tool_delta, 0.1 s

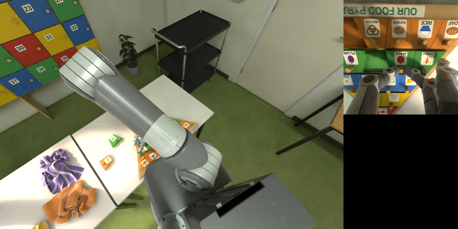R -151 900 375, -1 100 0, -75 -1 -67, 6, tips 0 -15 175, 30 102 174, 0 15 178, -30 94 177. Base. Camera 946, 0 85 53, 100 0 0

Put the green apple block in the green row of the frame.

R500500500500500500494t500517492i500506497m500471485r500500500 B500500500
